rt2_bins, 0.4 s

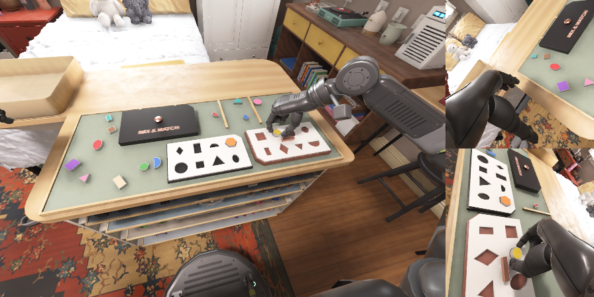R 457 -271 44, -1 0 -100, 55 84 0, 13, tips 16 28 124, 15 66 126, 7 45 63, -10 42 56, -22 42 51. L 468 409 144, 0 0 -100, -90 43 0, 96, tips 15 12 123, 21 -106 124, 4 -106 125, -13 -107 122, -28 -104 102. Base. Camera 152 -18 416, 58 -16 -80, -22 -98 4

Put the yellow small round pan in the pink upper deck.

0 141 136 145 128 128 128 209 129 127 128 128 131 128 128 127 132 128 126 130 128 128 128 128 128 128 128 128 128 0 128 128 128 128 128 128 128 128 128 128 128 128 128 128 128 128 128 128
